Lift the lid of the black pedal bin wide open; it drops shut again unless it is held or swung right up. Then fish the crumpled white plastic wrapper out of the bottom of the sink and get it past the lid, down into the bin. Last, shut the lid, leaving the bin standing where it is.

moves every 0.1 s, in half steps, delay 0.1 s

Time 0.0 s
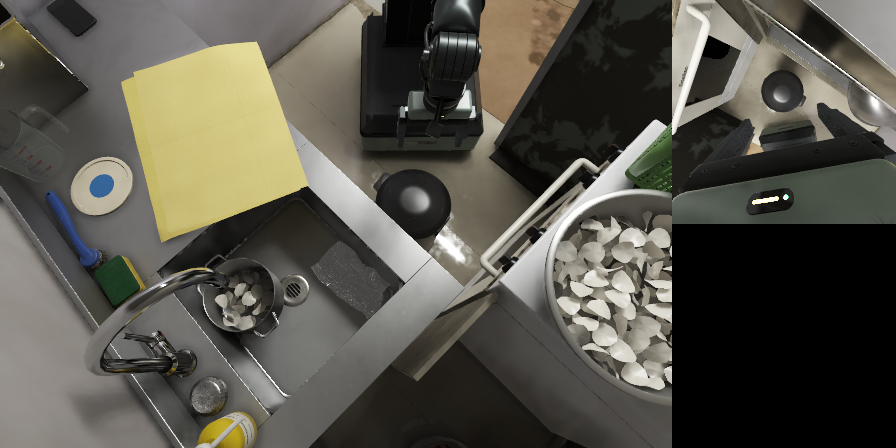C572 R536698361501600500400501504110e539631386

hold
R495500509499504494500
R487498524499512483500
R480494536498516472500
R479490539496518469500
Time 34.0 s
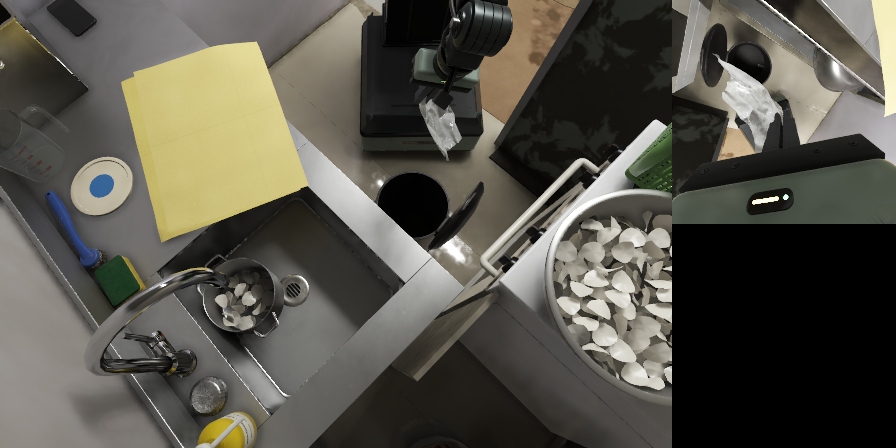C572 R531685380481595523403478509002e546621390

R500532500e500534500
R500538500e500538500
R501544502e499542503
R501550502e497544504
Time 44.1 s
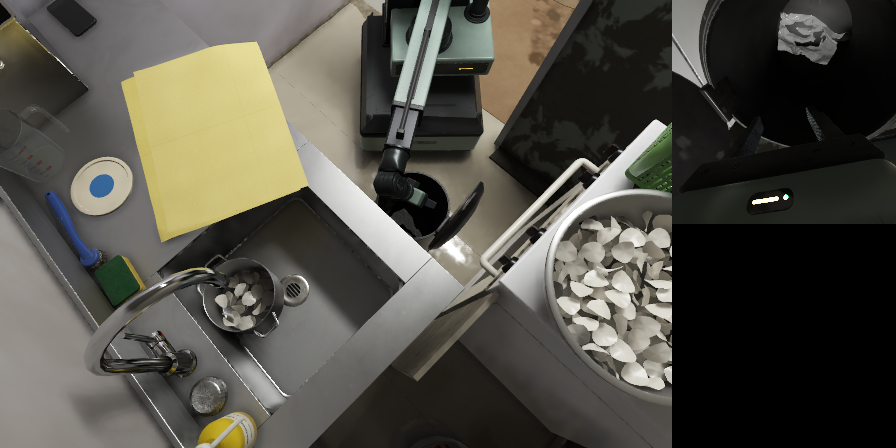C572 R550823375551585511427536559075e522766391

R511456490501522471510
R511452495503520470500
R511448499503520470509
R511444504502518468500
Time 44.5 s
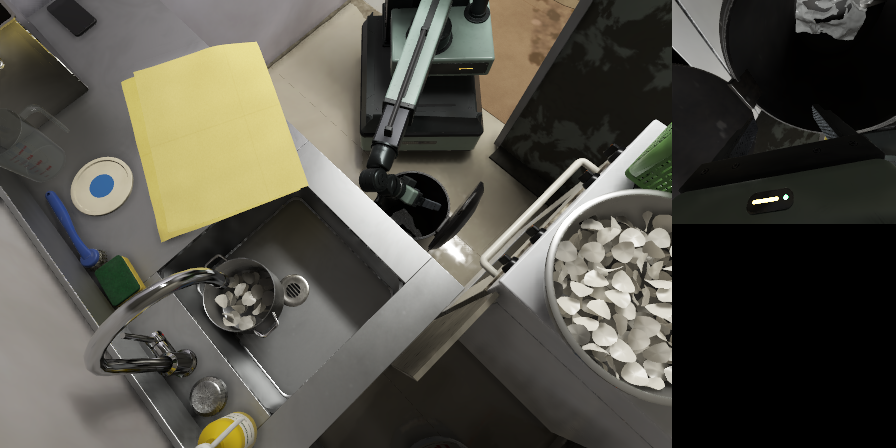C572 R552814372570572503447549569094e514766394

R512440506504518467505
R514436507506516466500
R513434505506516466500
R513432500506514466500
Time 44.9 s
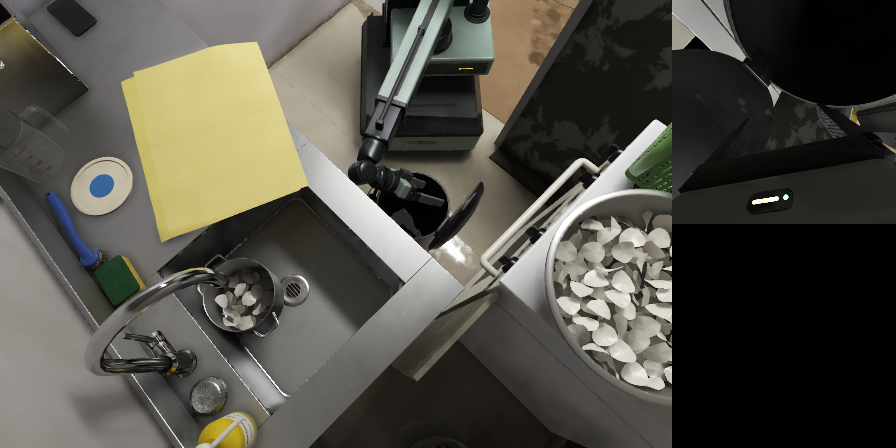C572 R555802373584553494470556577108e508766400

R514428493506512466500
R513426485506510466500
R512424479508510465500
R510422469508510465500
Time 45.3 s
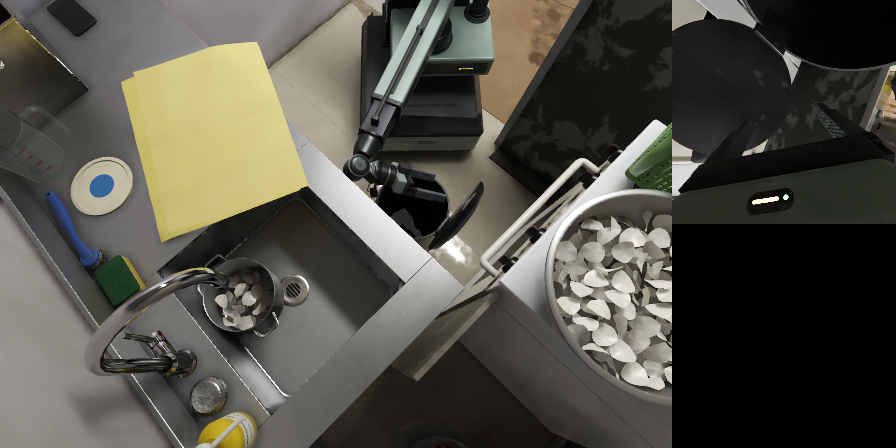C572 R557788372594532488491557582108e505766403

R508424461508508465500
R505430455507506468500
R504436456506504471500
R503442459508502474500
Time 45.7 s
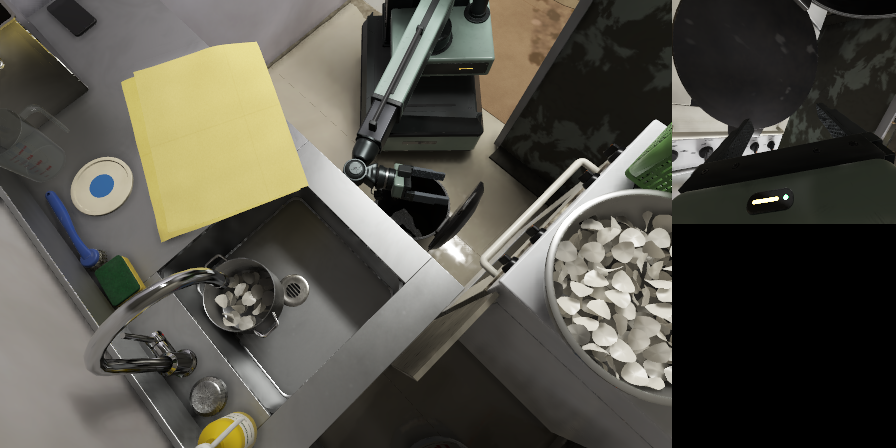C572 R559772364598509483510552585108e503766398

R502450462507502477500
R501468475
hold
R500496500499500498500
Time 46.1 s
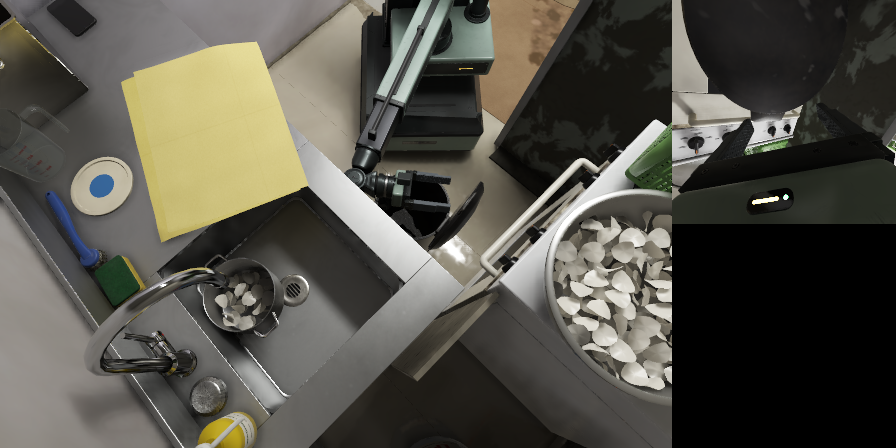C572 R559763357598495482518546587108e503766392

hold
R503498496
R516496483504500498500
R530492470505498496500
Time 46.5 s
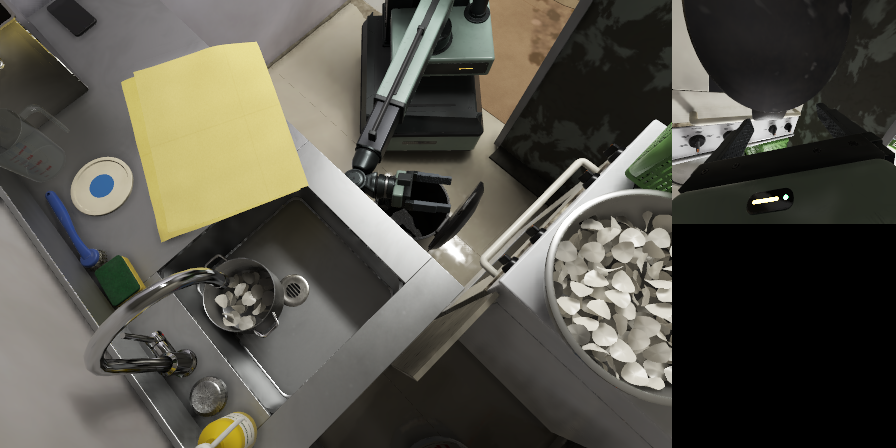C572 R560763356598494482518545587108e503766391

R539494470503494496500
R542496478502490499500
R540498490502488499500
R530500497500490500500
